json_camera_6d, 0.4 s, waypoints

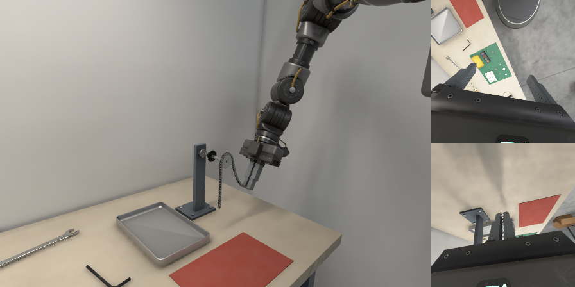R 92 114 691, -38 91 -13, 69 19 -70, 5. L -96 -118 115, -3 97 23, 9 23 -97, 110. Camera 362, 3 -97 -23
{"right": {"position": [0.092, 0.114, 0.691], "rotation": [0.616, 0.359, 0.701, 0.689, 0.186, -0.701], "gripper": 0.005}, "left": {"position": [-0.096, -0.118, 0.115], "rotation": [0.995, 0.009, 0.099, 0.094, 0.234, -0.968], "gripper": 0.110}}

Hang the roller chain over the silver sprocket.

{"right": {"position": [0.068, 0.133, 0.671], "rotation": [0.608, 0.369, 0.703, 0.689, 0.195, -0.698], "gripper": 0.000}, "left": {"position": [-0.095, -0.118, 0.115], "rotation": [0.995, 0.009, 0.099, 0.094, 0.234, -0.968], "gripper": 0.110}}
